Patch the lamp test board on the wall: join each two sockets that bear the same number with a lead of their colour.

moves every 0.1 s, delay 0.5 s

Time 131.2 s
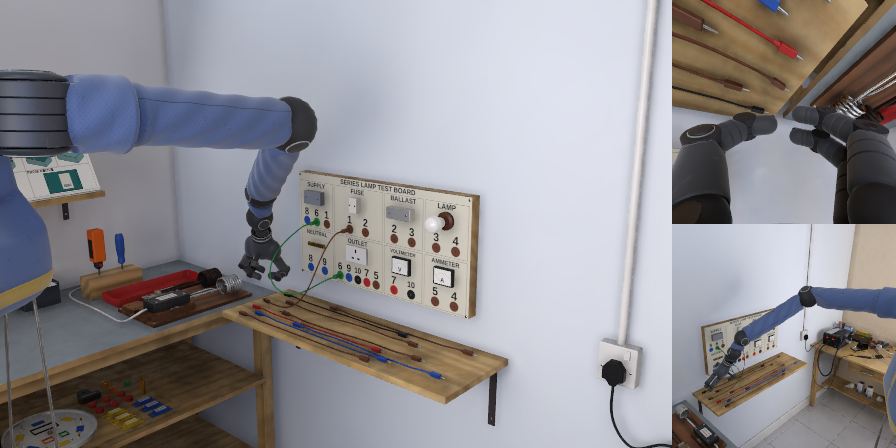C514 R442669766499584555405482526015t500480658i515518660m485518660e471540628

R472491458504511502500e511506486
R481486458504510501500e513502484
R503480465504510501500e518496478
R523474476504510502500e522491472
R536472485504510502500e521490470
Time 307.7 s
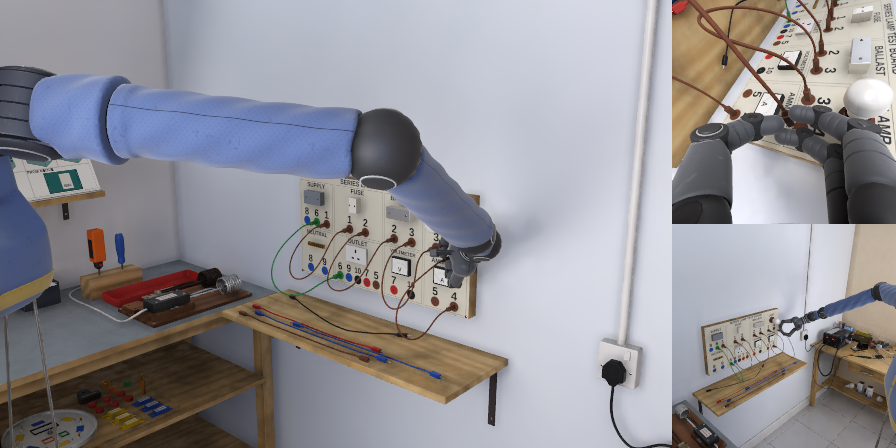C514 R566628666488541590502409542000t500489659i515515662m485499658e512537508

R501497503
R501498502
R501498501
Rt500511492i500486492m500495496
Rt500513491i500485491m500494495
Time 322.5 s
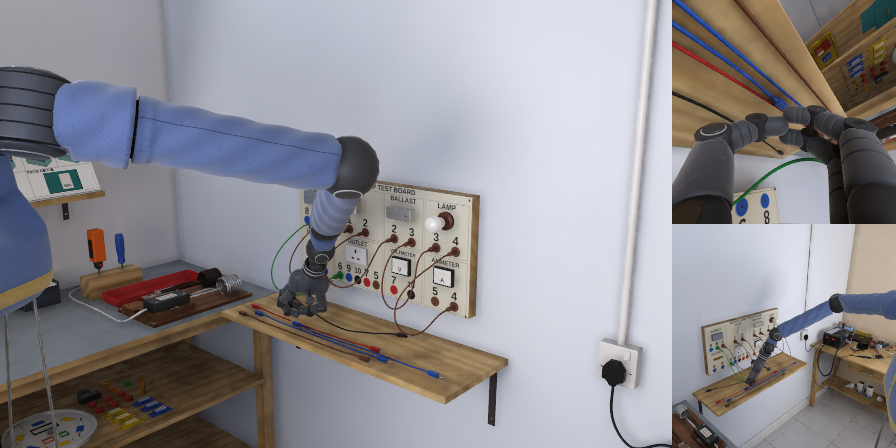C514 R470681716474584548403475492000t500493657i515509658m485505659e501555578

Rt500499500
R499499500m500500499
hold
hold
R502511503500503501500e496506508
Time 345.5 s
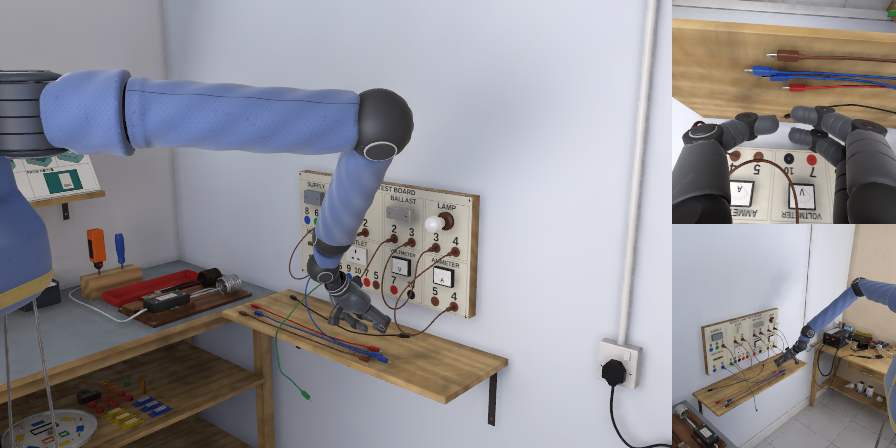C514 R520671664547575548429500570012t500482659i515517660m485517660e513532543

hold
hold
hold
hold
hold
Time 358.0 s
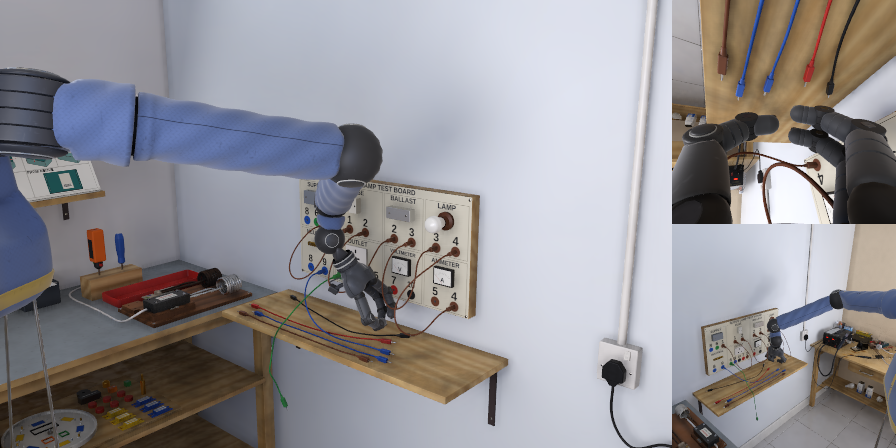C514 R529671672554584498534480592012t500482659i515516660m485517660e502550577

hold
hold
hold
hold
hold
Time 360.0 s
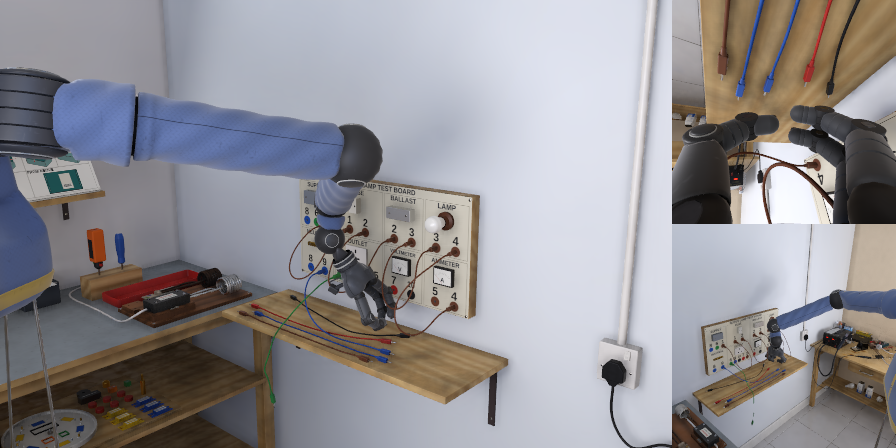C514 R529671672554584498534480592012t500482659i515516660m485517660e502550577

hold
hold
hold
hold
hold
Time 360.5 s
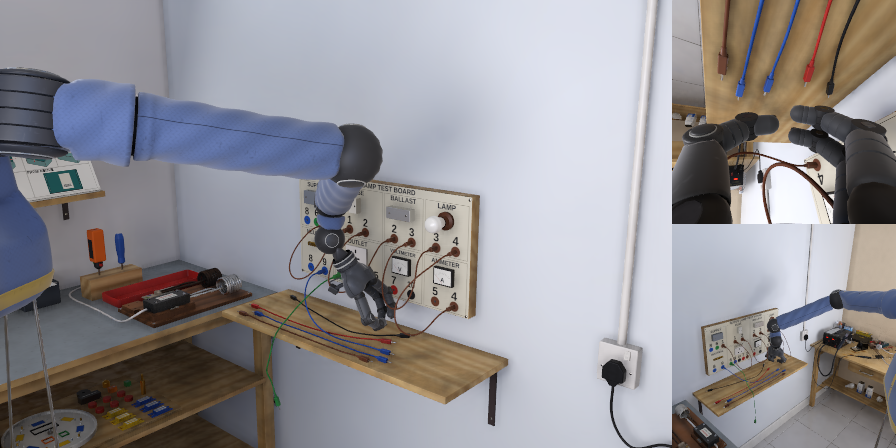C514 R529671672554584498534480592012t500482659i515516660m485517660e502550577

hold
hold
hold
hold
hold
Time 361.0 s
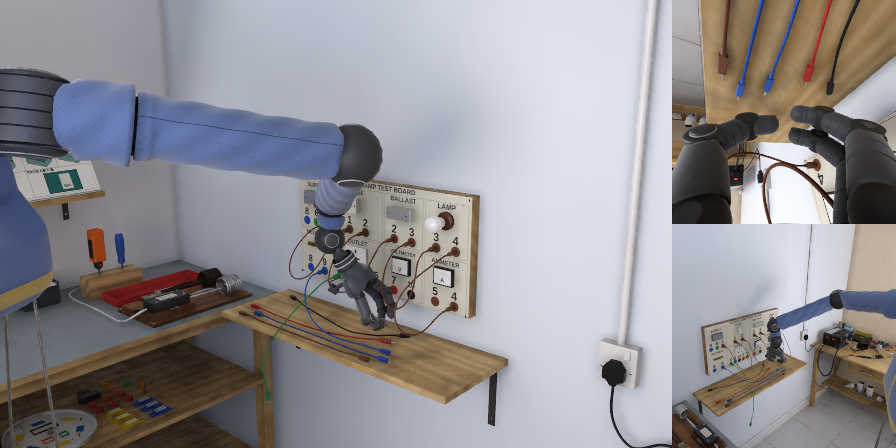C514 R529671672554584498534480592012t500482659i515516660m485517660e502550577

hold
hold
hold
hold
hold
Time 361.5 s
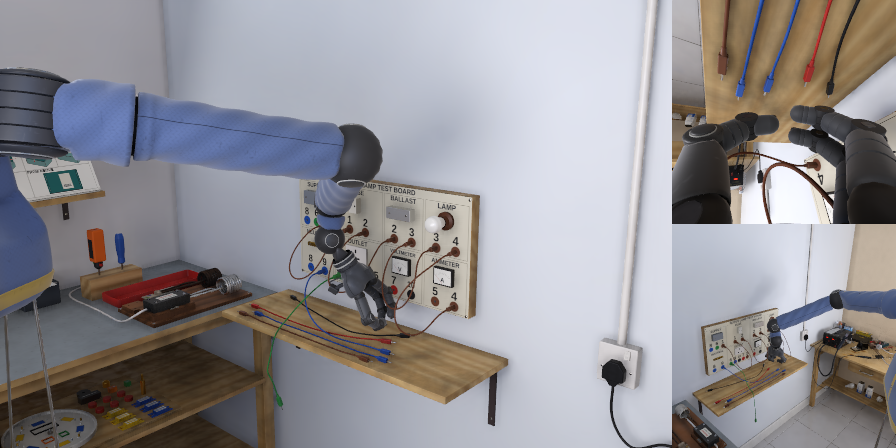C514 R529671672554584498534480592012t500482659i515516660m485517660e502550577

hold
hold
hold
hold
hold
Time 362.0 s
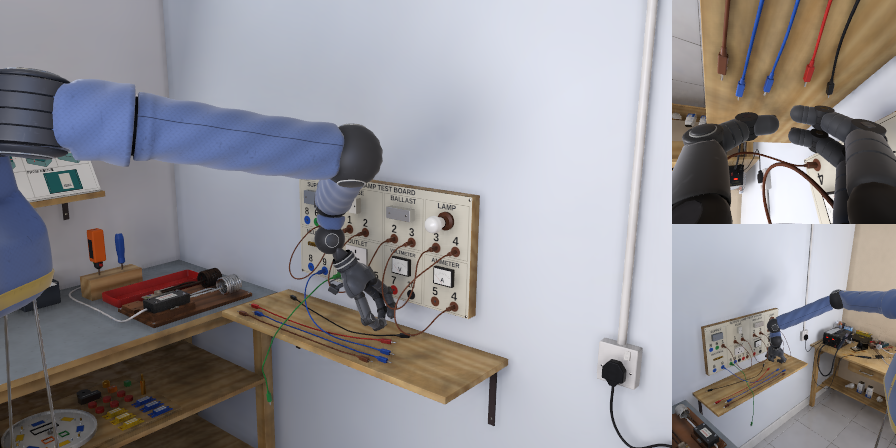C514 R529671672554584498534480592012t500482659i515516660m485517660e502550577

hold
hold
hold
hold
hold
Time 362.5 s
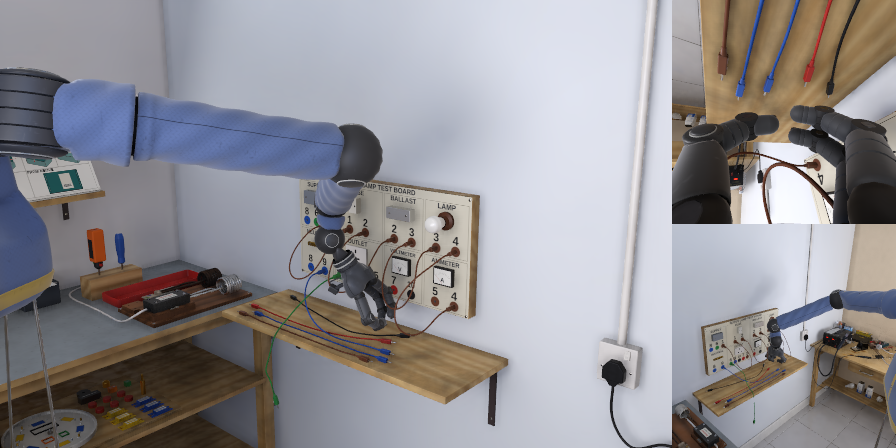C514 R529671672554584498534480592012t500482659i515516660m485517660e502550577

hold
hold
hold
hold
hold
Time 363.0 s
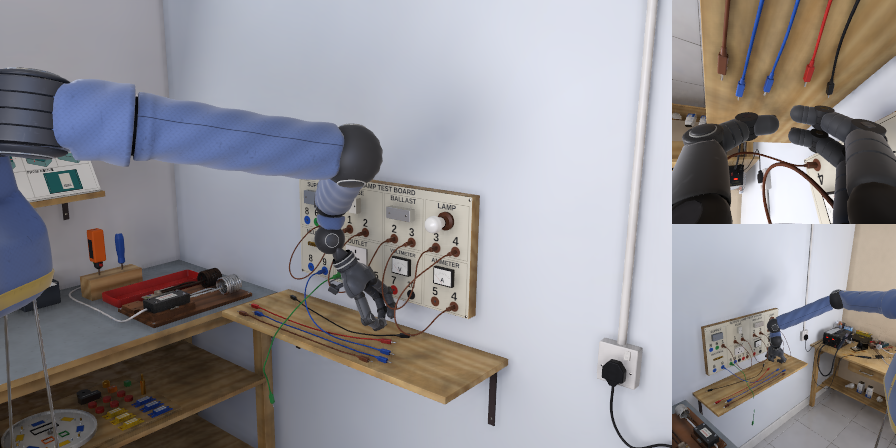C514 R529671672554584498534480592012t500482659i515516660m485517660e502550577

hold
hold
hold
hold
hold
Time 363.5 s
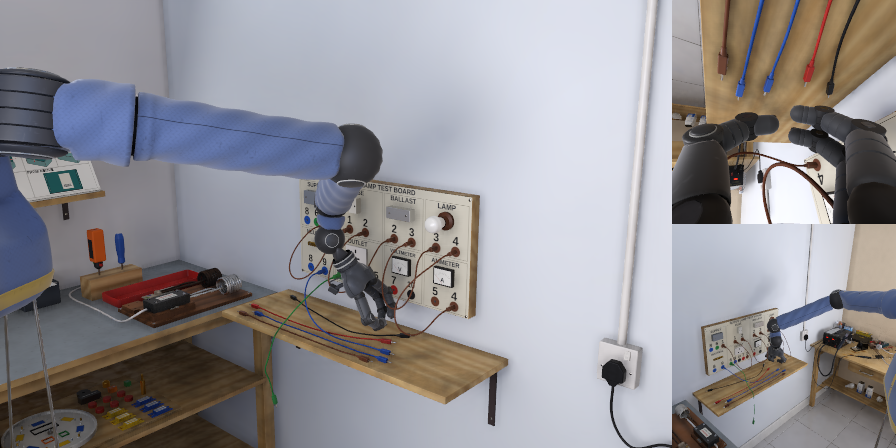C514 R529671672554584498534480592012t500482659i515516660m485517660e502550577

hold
R493493494t500498500i500502500m500502500
R487488487500501500500
R480487480500505499500e502489500
R475490475500509499500e499480511
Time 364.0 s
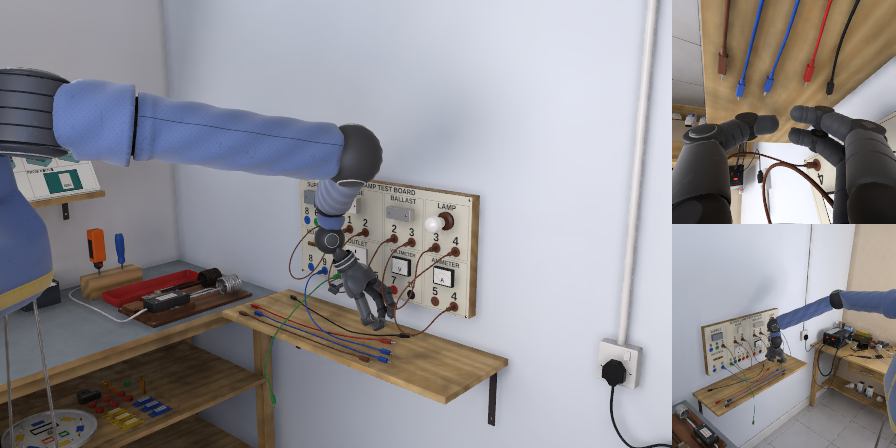C514 R529671672554584498534480592012t500482659i515516660m485517660e502550577

R473493474499512500500e498480514
R474498475499512501500e496483516
R484507484499512500500e493490521
R497513495499512500500e490498525
R505515504499508500500e490503523
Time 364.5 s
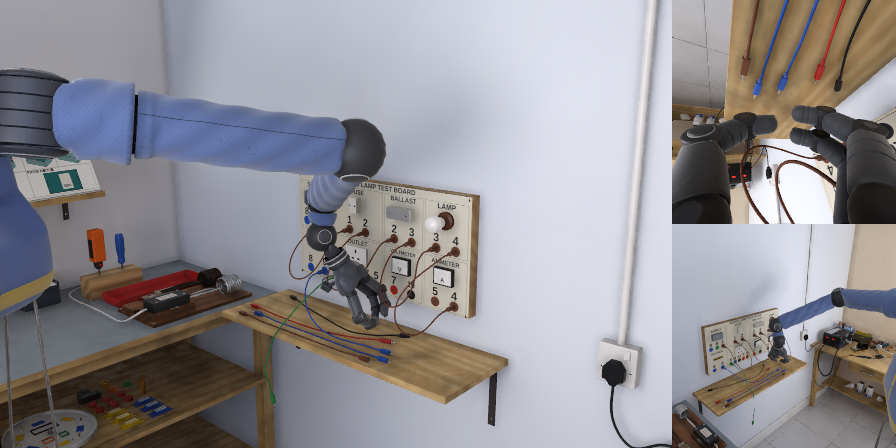C514 R522668665555584497538479590015t500481659i515518660m485518660e504547575

R508510508
R504504505
hold
hold
hold
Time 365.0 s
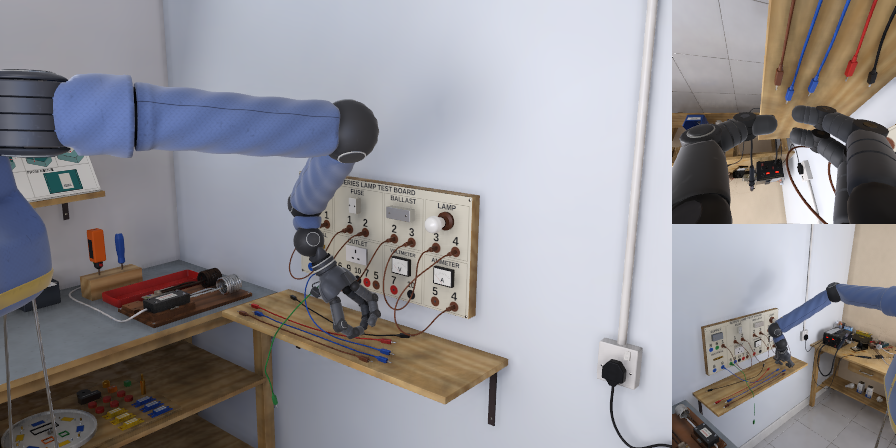C514 R515671657552584485556479580016t500480659i515518660m485518660e501539584

hold
hold
hold
hold
hold
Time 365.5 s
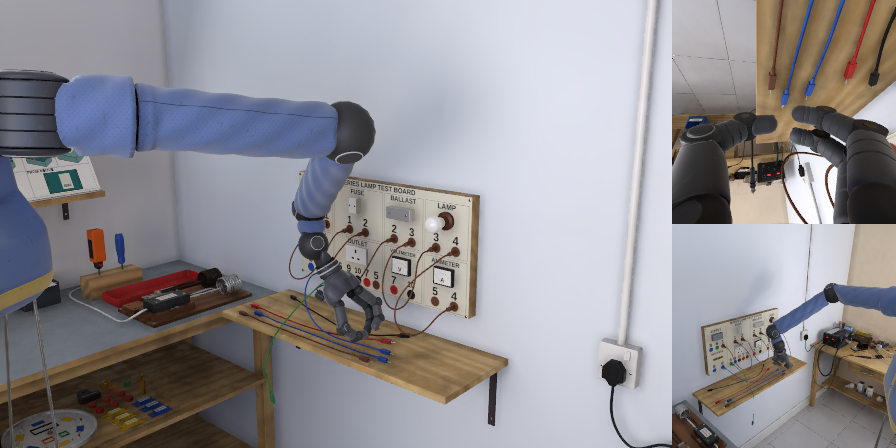C514 R517674659552584484557480579016t500480659i515518660m485518660e500540588

hold
hold
hold
hold
hold
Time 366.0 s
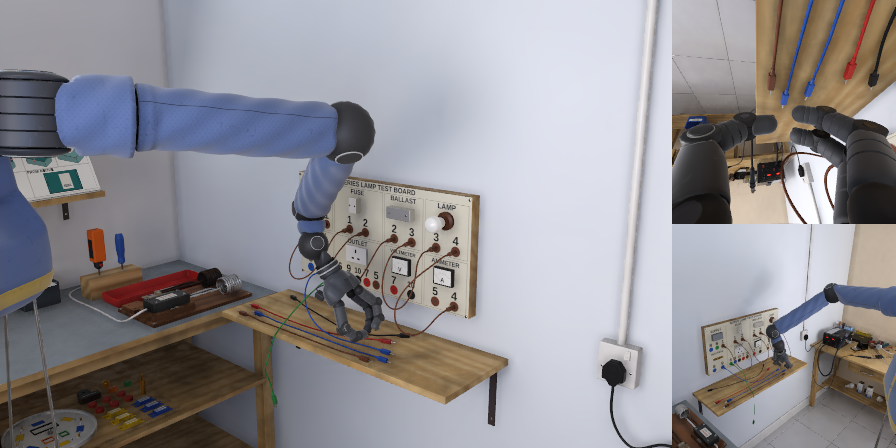C514 R517674659552584484557480579016t500480659i515518660m485518660e500540588

hold
R508510508
R517521518
R519526521
R518524520
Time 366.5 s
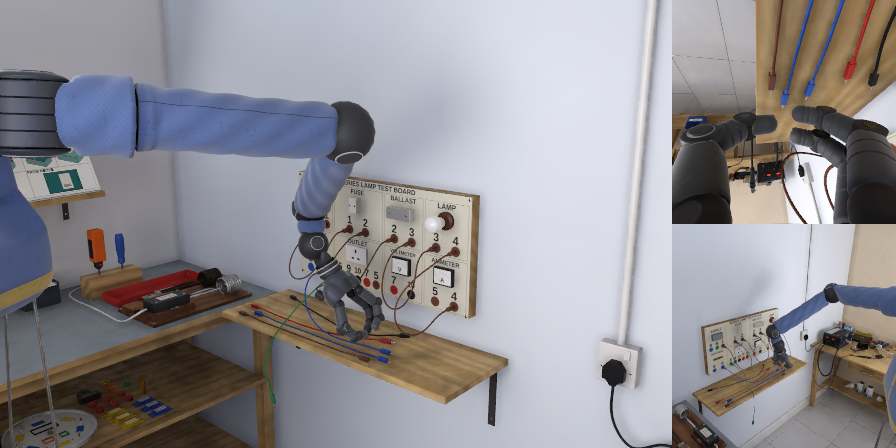C514 R517674659552584484557480579016t500480659i515518660m485518660e500540588

R512519514501499500500
R506513506
R501509501
R499505499
Re497502505
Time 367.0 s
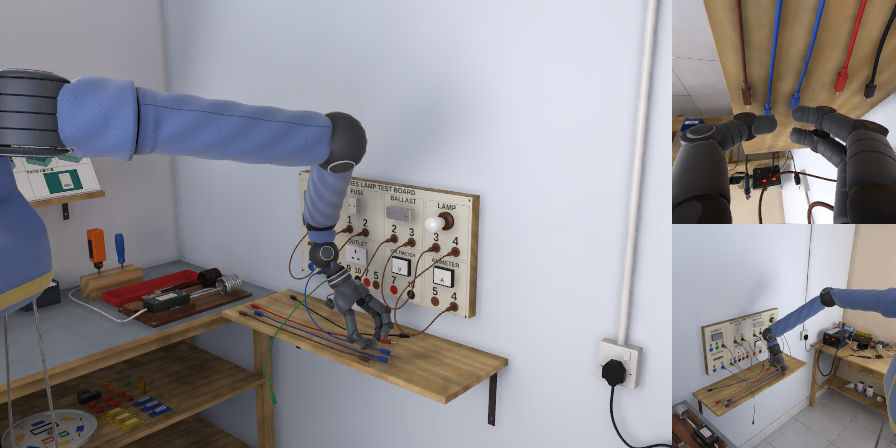C514 R525683666552584483558480579016t500480659i515518660m485518660e496545593

hold
hold
Rt500499499
Rt500505500i500496501m500496500
Ri500495500m500495500
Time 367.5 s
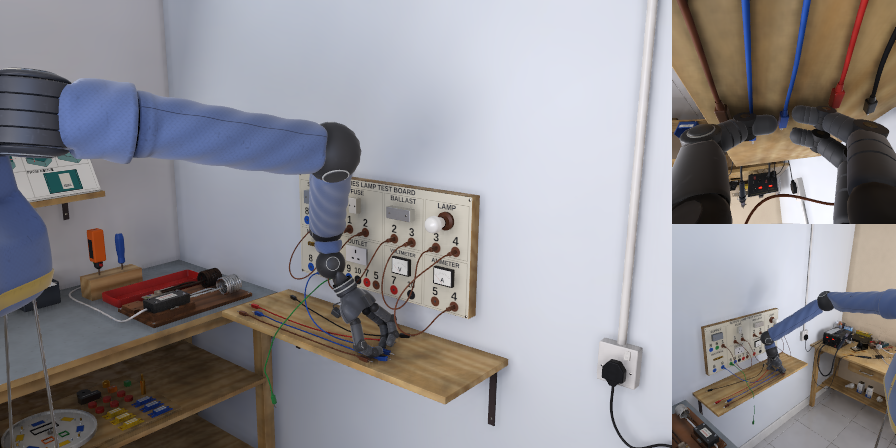C514 R528690669552584484557480580015t500481659i515518660m485518660e493551597

Rm500495500
R498501499t500504500i500495500m500495500
Ri500495500m500495500
Rt500504500m500495500
Rt500504500i500495501m500495500
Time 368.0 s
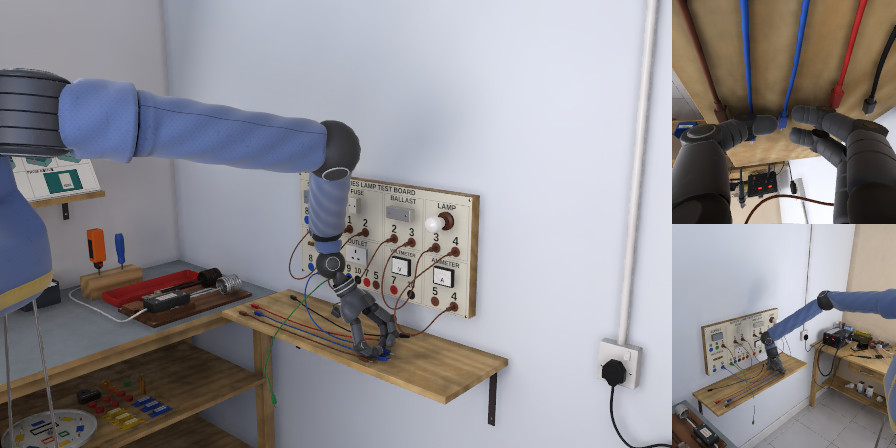C514 R528690669552584485557479580012t500483659i515517660m485517660e493550597

Rt500499499i500500501m500495499
Rm500495500
Rt500503498i500497499m500499499
Rt500508496i500493497m500496497
Rt500513493i500490495m500493495
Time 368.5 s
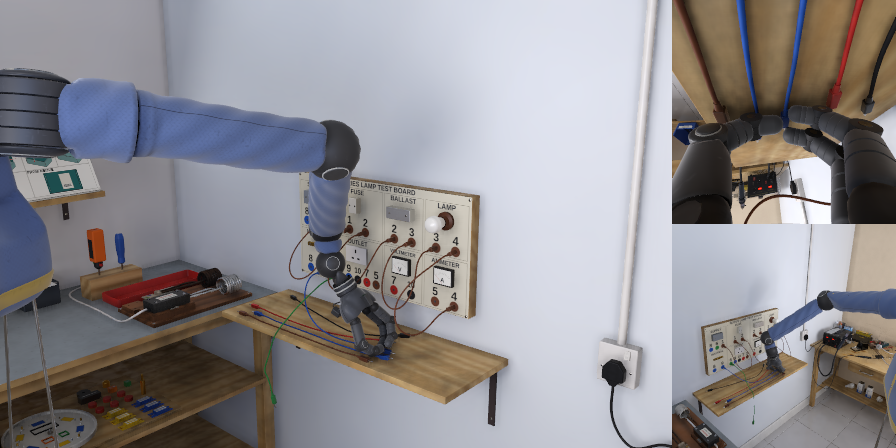C514 R527689670552584485557479579002t500487659i515514660m485509660e493550597

Rt500513492i500488494m500493495
Rt500513492
R499500498
R498496497
R496490496
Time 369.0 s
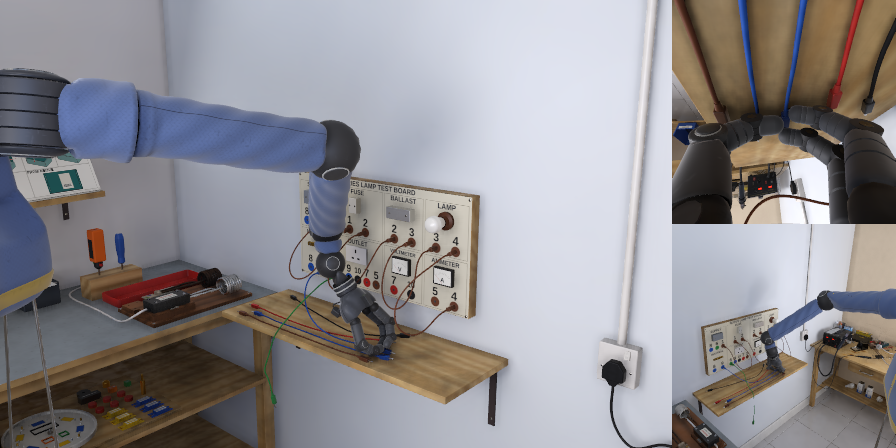C514 R527690670552584485557479579000t500488658i515515660m485503658e493550597

R491480491t500511493i500487494m500496498
R487475487t500507496i500489496m500499500
R490482490t500506497i500490496m500500501
Rt500507496i500489495m500498500
Ri500490495m500498499
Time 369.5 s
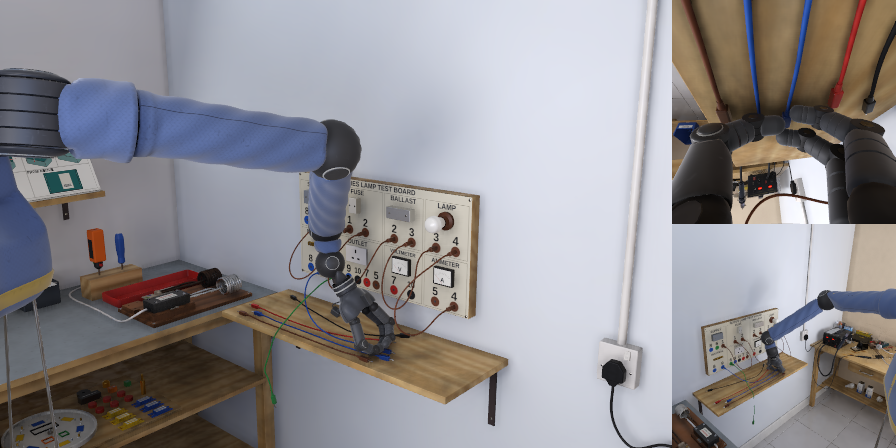C514 R527689669552584485557479580000t500490658i515516661m485501657e493549597

Rt500506496i500491495m500499499
hold
hold
hold
R498497499
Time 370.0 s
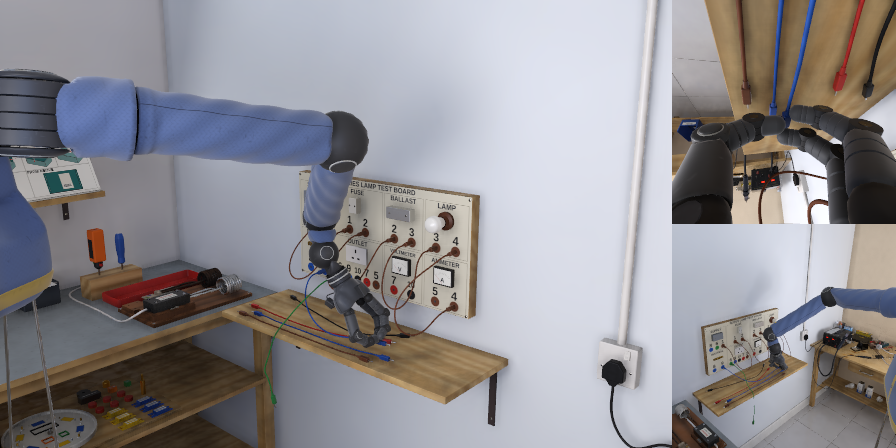C514 R524682665552584485557479580000t500490659i515516662m485502658e497545592

hold
hold
hold
R499498499
R503504503
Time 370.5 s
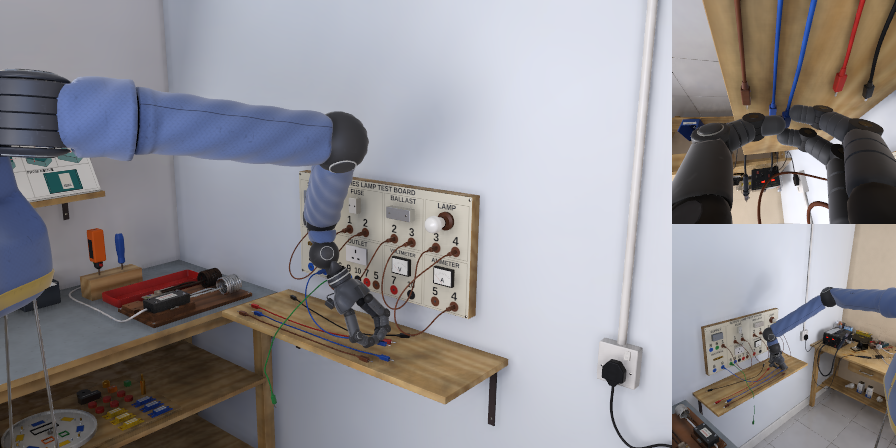C514 R524682665552584484557480580000t500490659i515516662m485502658e496545592

R510514510
R511518511
R505514506t500507496i500490495m500498499
R500507501t500508495i500489494
Rt500507496i500490495
Rt500508495i500489495m500497499e497502505
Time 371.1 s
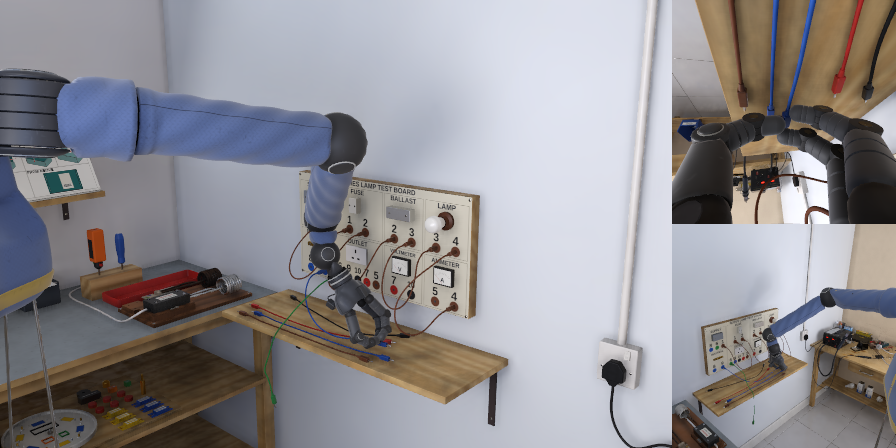C514 R525684667552584484557480580000t500490659i515516662m485502658e496546593

R499500499t500509494i500488494m500496498
Rt500511493i500487494
Rt500512492i500486493m500495497
Rt500513491i500485492m500494496
Rt500511492i500487493m500496497
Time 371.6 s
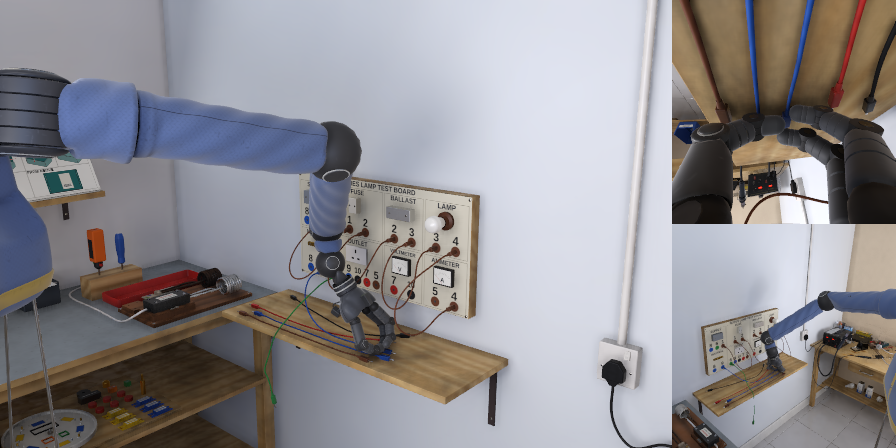C514 R527689669552584484557480580000t500490659i515516662m485502658e493550596

Rt500503496i500493496m500505500
Rt500494499i500500498m500514502
Rt500490501i500503499m500516503
Rt500490501
Rt500492501i500504501
Ri500504500
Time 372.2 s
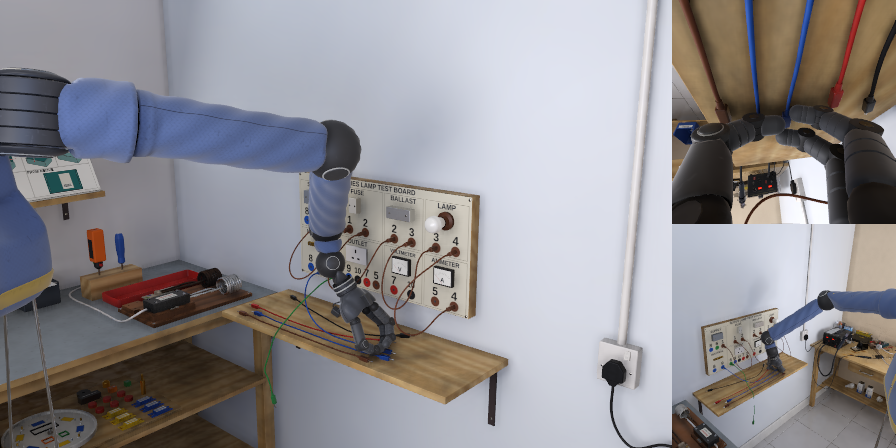C514 R527689669552584485557479580000t500490659i515516661m485501657e493550597

Ri500503501m500501500
Ri500500501
Ri500499500
R493490493
R484477484t500500501
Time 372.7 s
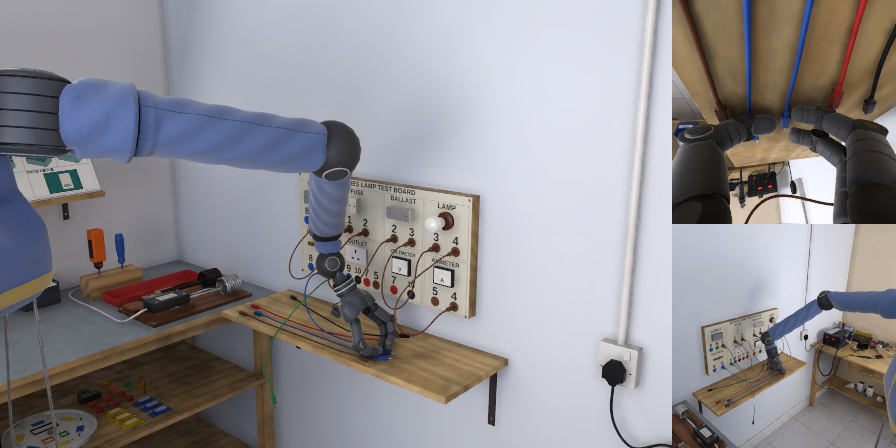C514 R527690669552584484557480580016t500479658i515518660m485517660e493550597

R477467478t500501500i500499500
R475463475t500502500e512480482
R480471481t500502500
R490486492
hold
hold
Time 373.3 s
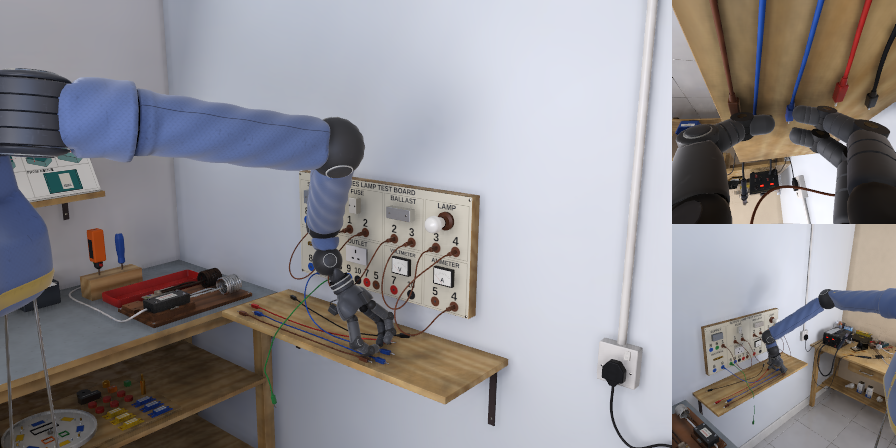C514 R524685666552584484557479580019t500477659i515519660m485518660e496547593

hold
hold
R508507508500502500500
R517518517500504500500
R519524520500505500500
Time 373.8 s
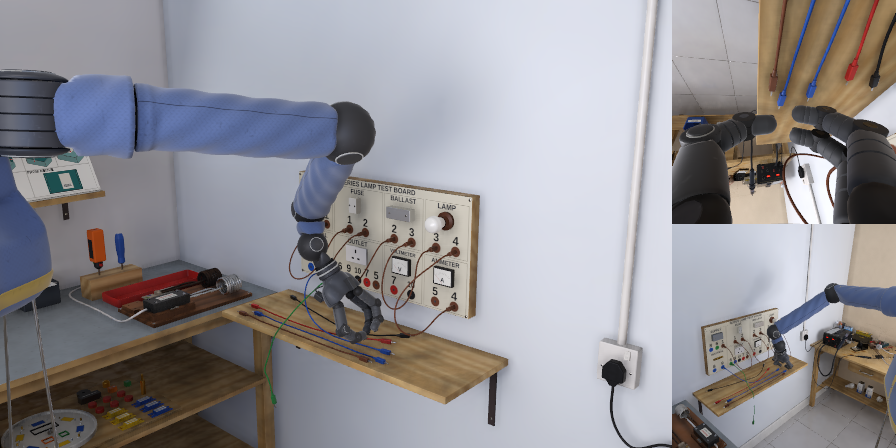C514 R517675658552584485557479580016t500480659i515518660m485518660e500540587

R518523519500505499500
R512519513500503499500
R506513507
R501508501
R499504500
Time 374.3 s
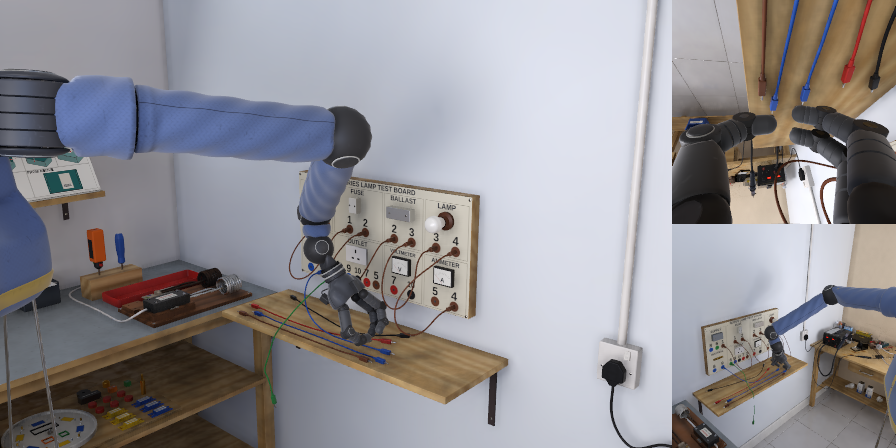C514 R521679662551584482560480578016t500480659i515518660m485518660e497544591

hold
hold
hold
Rt500501500
Rt500505500i500495500m500495500
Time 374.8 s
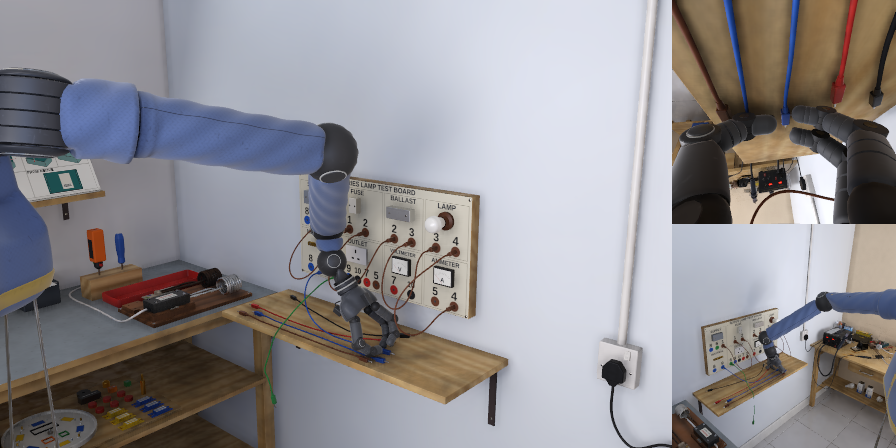C514 R527689668551584479563480575016t500480659i515518660m485518660e492551599

hold
Rt500505500i500495500m500495500
Rt500504500i500495500m500495500
Rt500504500i500495500m500495500
Rt500504499i500495500m500495499
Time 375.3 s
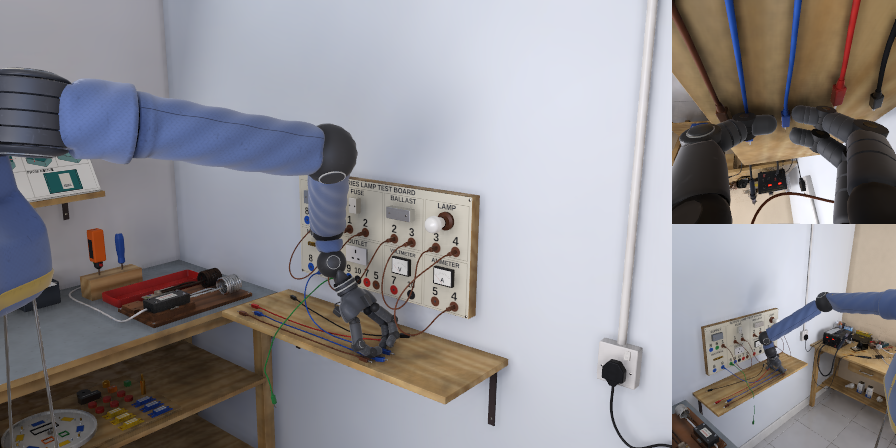C514 R527690669551584480563480575016t500480659i515518660m485518660e491552599

R498500498500500500500t500499499i500500501m500495499
Ri500500499m500495500
Rm500495500
Rt500503499i500497499m500499499
Rt500508496i500493498m500497497
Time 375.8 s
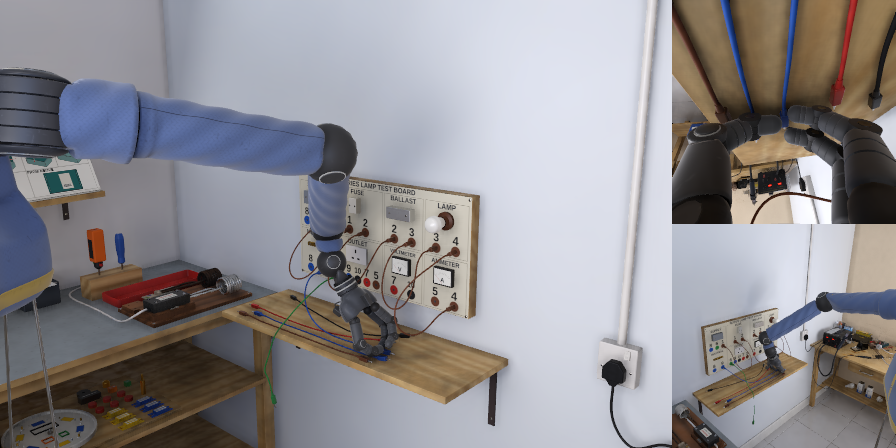C514 R527689669551584480563480575003t500486659i515513660m485510660e492552599

Rt500512493i500489496m500494495
Rt500513493i500488495m500493496
Rt500513492
R499499499i500487494
R498494498t500513492i500486494
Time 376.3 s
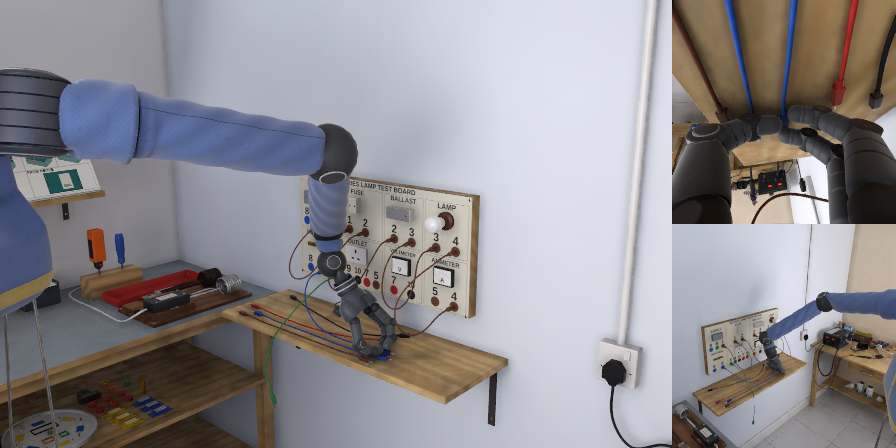C514 R527690669551584480563480575000t500486658i515513659m485504660e492552599

R496487496m500496498e501493501
R490479491t500511493i500487494
R487475488t500507496i500489495m500499500
R491483490t500506497i500490495
Rt500507495i500489494
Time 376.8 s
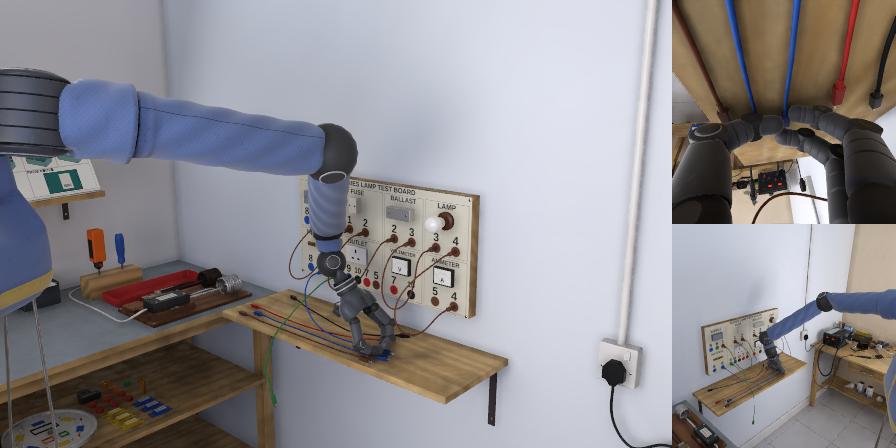C514 R527689669551584480563480575000t500488658i515514660m485500657e492552599

Rt500506496i500490495
Rt500506497m500499500
hold
Ri500491495
R495491497501495500500t500508495i500490495m500498499
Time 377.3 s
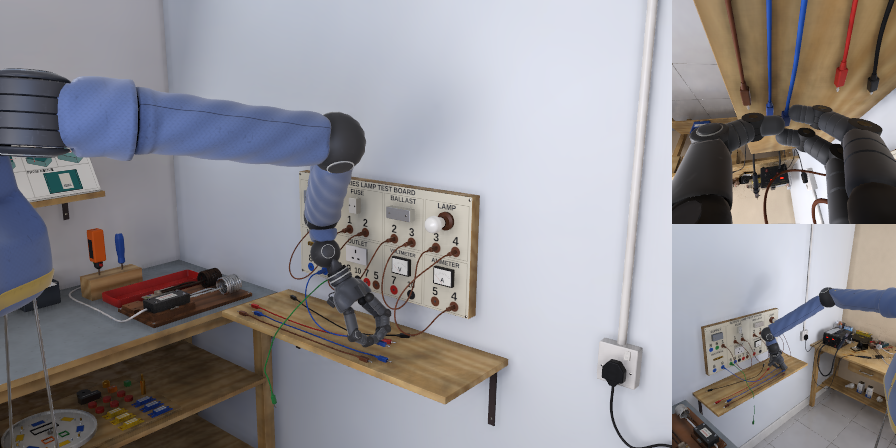C514 R523681665551584481563479575000t500489658i515515662m485501658e495545594

R490481495502487500500i500489494m500497498
R486469493503482499500t500509494i500488494
R481460495503481499500t500511493i500487493m500495497e518474466
R478456498503481500500t500513491i500485492m500494496e514475468
R478456502502481500500t500514490i500484490m500493495e514477468
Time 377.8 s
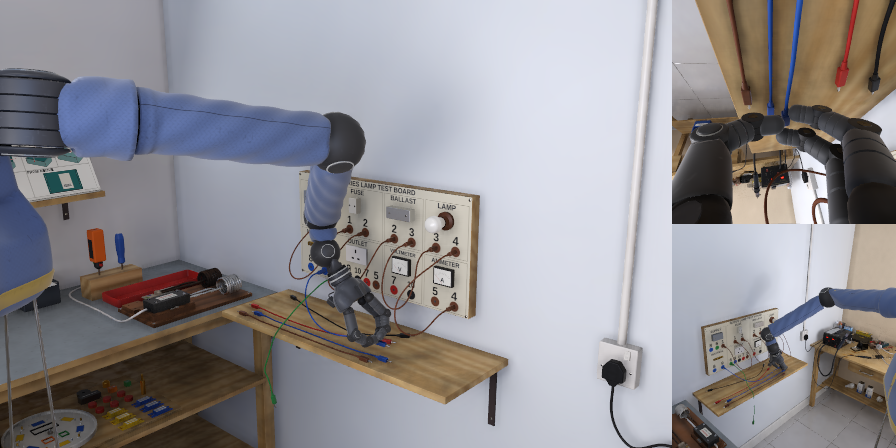C514 R523681665551584480563480575000t500489659i515514662m485501658e495546595

R477457507502481500500t500515489i500482489m500492495e511481471
R476459510503482499500t500517488i500480488m500491494e509484474
R473463513503482499500m500491494e506486479
R469468517503481500500e506488483
R466477521503481500500e504495488
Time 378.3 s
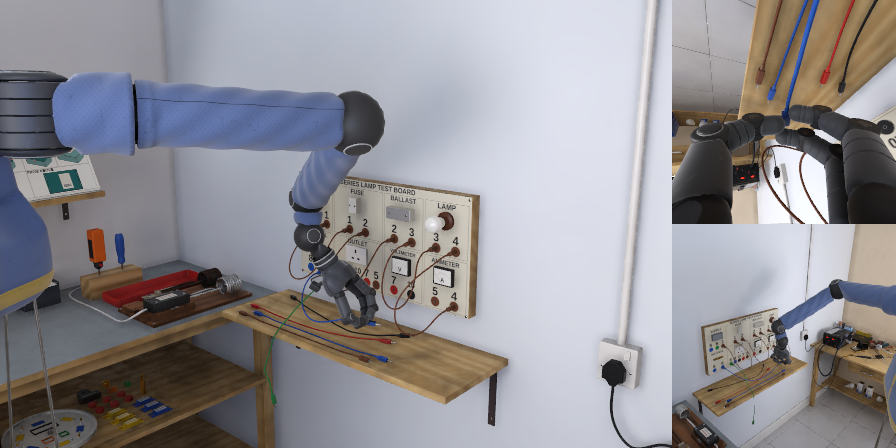C514 R515664663555584501537475590000t500490659i515515663m485500658e504533578

R464488524503481500500e502500494
R464502527503481500500e500505499
R467513528503481500500
R475523529503481500500
R486530530503480500500
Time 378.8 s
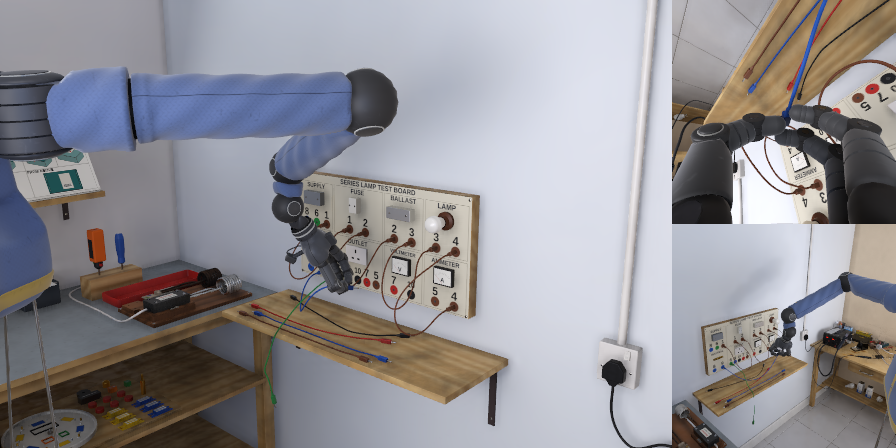C514 R501644670551582525502470595000t500490658i515515663m485500657e509523565

R499531531504480500500e503516492
R509529532504480500500e501513495
R516523535504480500500e501513497
R520518538504480501500e499513502
R522513539504485501500e496510512
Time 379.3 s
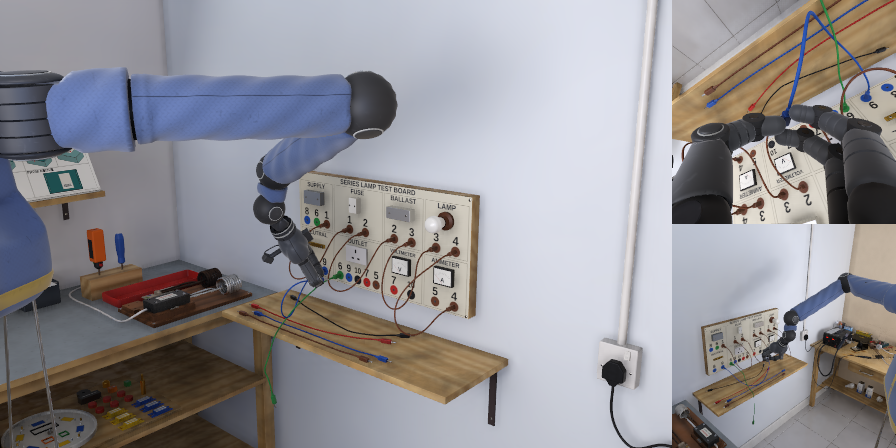C514 R483647685540580545469466589000t500490658i515515663m485500657e508526567

R522510540e492509524
R518507537e489509531
R513504530
R509501518
R503499506
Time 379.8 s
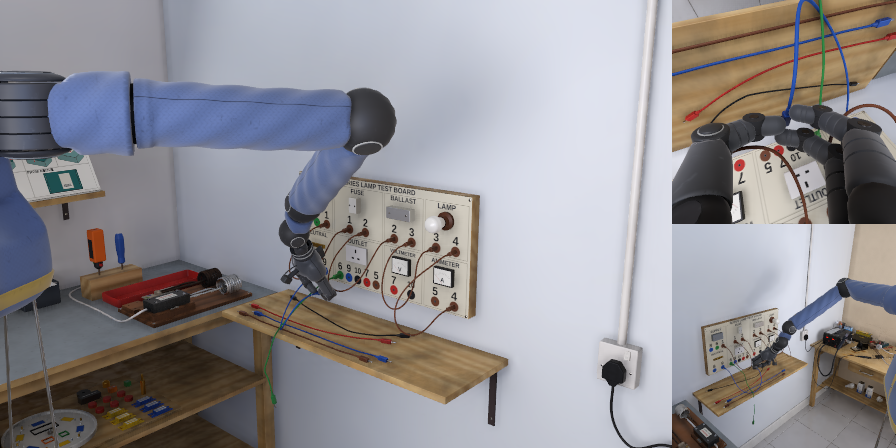C514 R487660703523578558441463572000t500491658i515515663m485500657e508533568

Rt500515489i500480488m500492495
R499498499t500512492i500483490m500495497
Rt500509495i500486493m500497499
Rt500508495i500487493m500498499
Rt500508495
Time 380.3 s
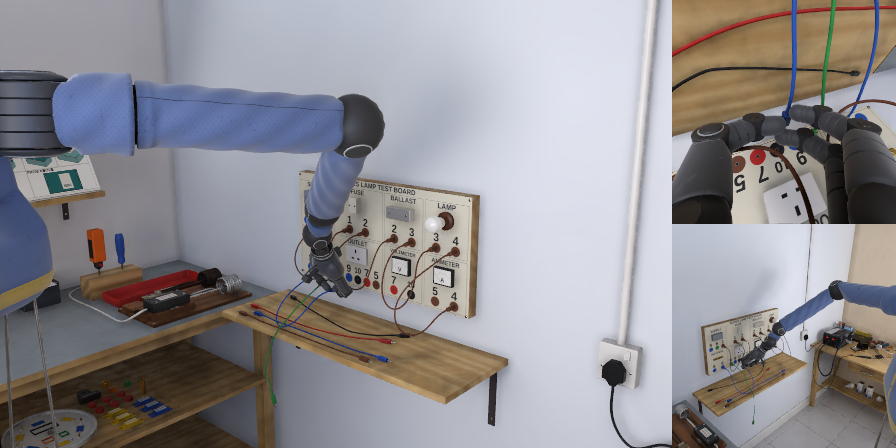C514 R497665723517576562435461565000t500491658i515515663m485500657e503536580

R498499501
hold
hold
R500496502500499499500
R505490515500496495500
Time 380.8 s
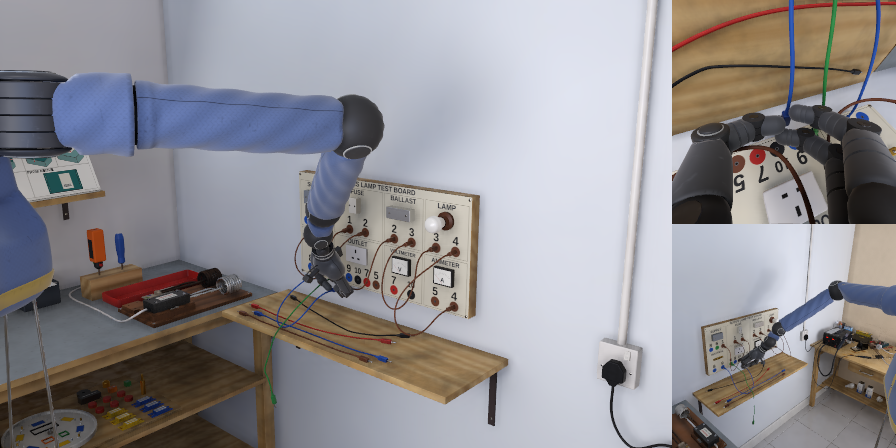C514 R497665723517576563435461565000t500490659i515515663m485500658e503536580

R510486527500494492500
R510489524500496494500t500509494i500486492m500497498e491499521
R509495513t500508495i500487493m500497499e494501513
R506497505e497502506
R504498502
